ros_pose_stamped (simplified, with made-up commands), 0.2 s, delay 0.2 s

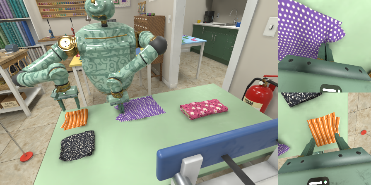R 368 -257 898, 0 0 -100, 0 -100 0, 66. L 377 16 813, 0 8 -100, 1 -100 -8, 2. Base. Camera 1054 -18 1338, -84 18 -51, 24 97 -5
right_pose: {position: {x: 0.3678, y: -0.2567, z: 0.8978}, orientation: {x: 1.000, y: -0.002, z: -0.002, w: 0.002}}
right_gripper: {position: 0.0657}
left_pose: {position: {x: 0.3769, y: 0.0162, z: 0.8132}, orientation: {x: -0.999, y: -0.003, z: 0.000, w: 0.040}}
left_gripper: {position: 0.0022}
base: {forward: 0.0000, left: 0.0000, turn_left: 0.000}

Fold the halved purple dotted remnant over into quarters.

right_pose: {position: {x: 0.3681, y: -0.2566, z: 0.8976}, orientation: {x: 1.000, y: -0.002, z: -0.002, w: 0.002}}
left_pose: {position: {x: 0.3769, y: 0.0208, z: 0.8282}, orientation: {x: -1.000, y: -0.003, z: -0.003, w: 0.025}}
left_gripper: {position: 0.0008}
base: {forward: 0.0000, left: -0.0001, turn_left: 0.000}
